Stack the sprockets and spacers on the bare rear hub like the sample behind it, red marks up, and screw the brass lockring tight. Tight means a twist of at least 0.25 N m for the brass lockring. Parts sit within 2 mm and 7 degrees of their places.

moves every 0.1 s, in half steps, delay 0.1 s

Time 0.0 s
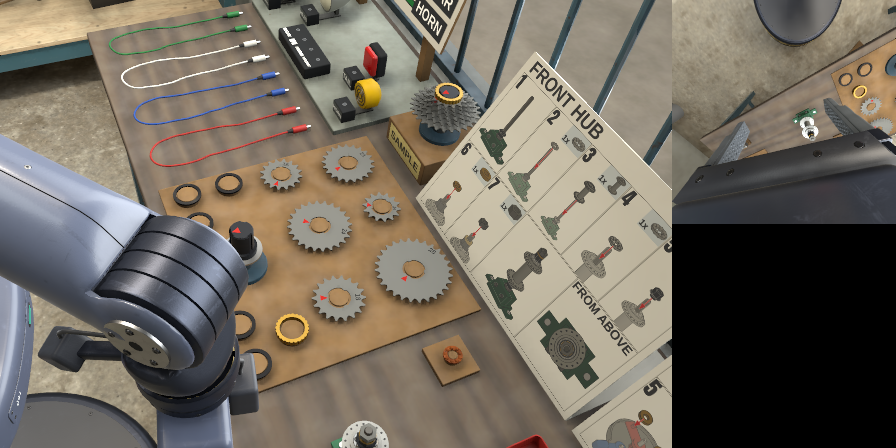C551 R479640301500600500481500598110e404555329

hold
B501503502
B504512506
B508524511
B512535517
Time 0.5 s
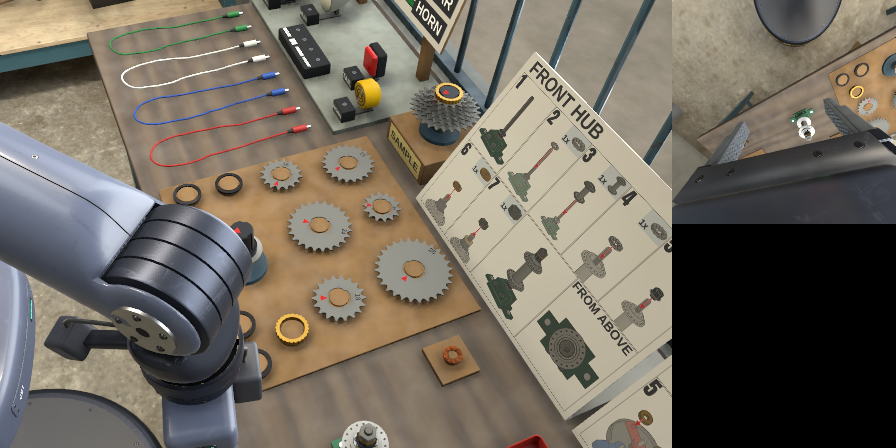C551 R480640305501600500480500598110e405555332

B515545522
B517553526
B519557528
B520560529
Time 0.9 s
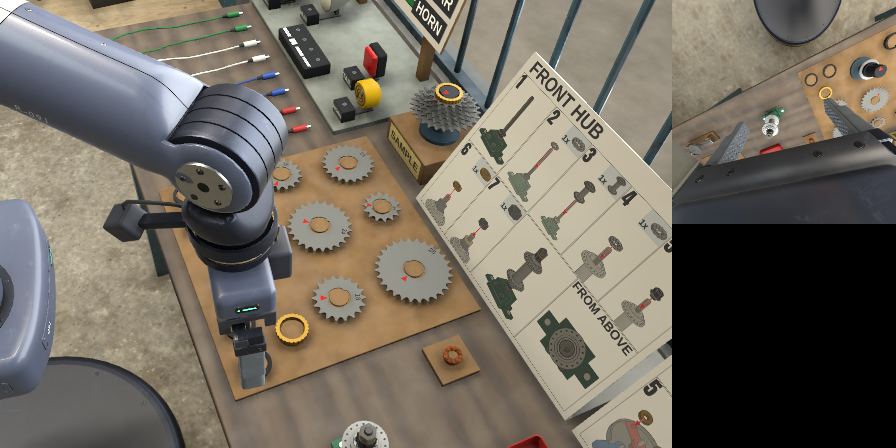C551 R484640335500600500473500596110e407555354

B519560529
B518558529
B517553527
B515546523
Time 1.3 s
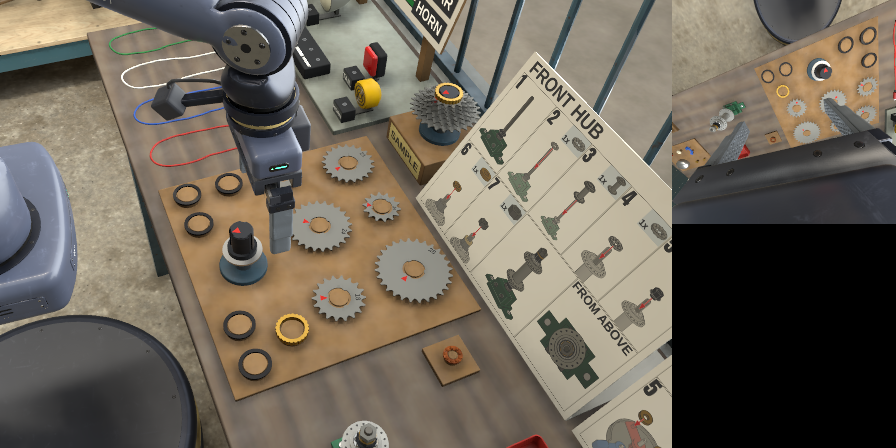C551 R486640372500600500465500594110e408555384

R499500497 B512536518
B509526512
B505514506
hold
